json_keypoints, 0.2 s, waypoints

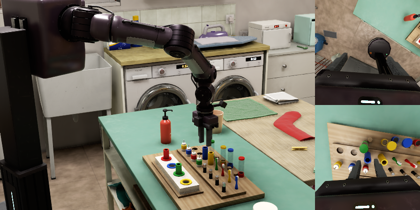R 502 -361 109, 0 0 -100, -19 -98 0, 35. L 368 299 535, 0 0 -100, 0 -100 0, 110. Base. Camera -718 -1385 809, 65 69 -32, 72 -69 -3
{"right": {"points": [501.8, -360.5, 229.4, 507.5, -333.5, 109.4, 497.0, -388.0, 109.5]}, "left": {"points": [368.2, 299.1, 654.6, 368.0, 234.0, 534.6, 368.1, 364.0, 534.6]}, "base": [0.0, 0.0, 0.000]}

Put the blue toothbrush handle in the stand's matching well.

{"right": {"points": [502.5, -360.8, 221.5, 508.2, -333.9, 101.5, 497.7, -388.3, 101.6]}, "left": {"points": [368.7, 299.4, 654.4, 368.5, 234.3, 534.4, 368.6, 364.3, 534.4]}, "base": [0.0, -0.2, 0.000]}
